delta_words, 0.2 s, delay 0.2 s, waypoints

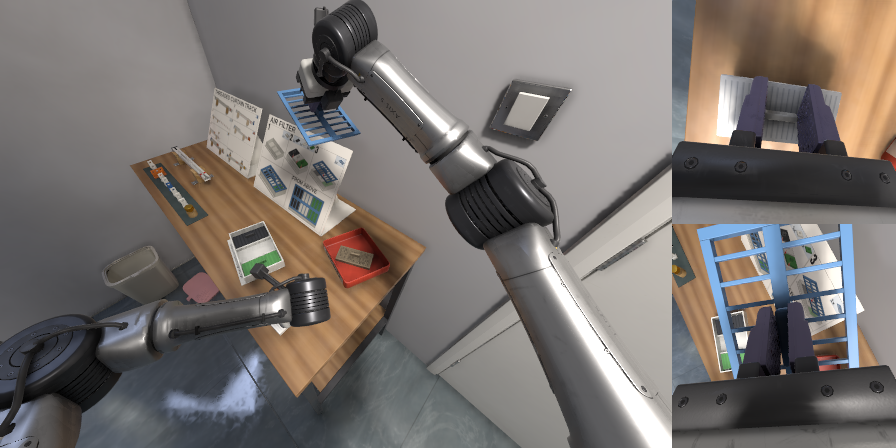R -44 165 541, -33 67 66, 89 -1 45, 11. L -122 524 242, -42 83 37, 66 0 75, 29. Base. Camera 1390, 0 72 70, 100 0 0

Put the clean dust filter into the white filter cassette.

R right 0 tipnear 1 close 11 L left 15 up 34 away 22 tipaway 0 close 29 B500500500
